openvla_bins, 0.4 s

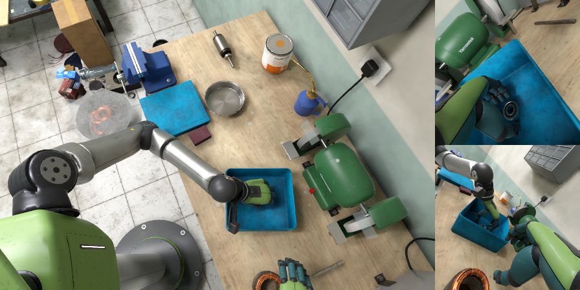R 163 343 715, 4 2 100, 11 -99 1, 62, tips 15 8 124, 21 85 126, 4 86 125, -12 86 122, -28 88 110. L 130 188 921, 5 35 94, -99 10 2, 52, tips 15 -13 124, 21 -80 125, 4 -80 125, -12 -81 121, -28 -82 109. Camera 953, -1 -36 -93

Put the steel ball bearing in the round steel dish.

128 128 128 128 128 128 166 128 128 128 128 128 128 128 128 128 128 128 128 128 128 128 128 130 133 128 128 128 138 128 128 128 128 128 128 128 128 128 128 128 128 128 128 128
